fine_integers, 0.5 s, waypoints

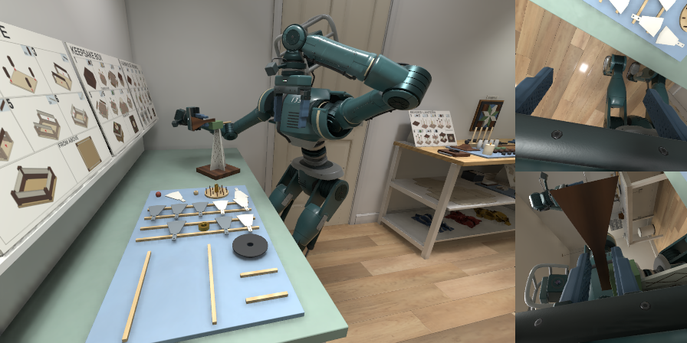R 422 -217 1045, -32 95 0, -3 -1 -100, 26. L 331 301 1117, 0 -1 -100, 0 -100 1, 110. Base. Camera 752 866 1209, -47 -82 -34, -87 48 4
42195,-21743,104531,-15569,-2326,2858,2575,33133,30122,111738,31346,53,7,11000,0,0,0

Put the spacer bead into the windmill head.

43779,-25441,110233,-18519,-865,2474,3575,33125,30089,111751,31343,51,-3,11000,6,0,0
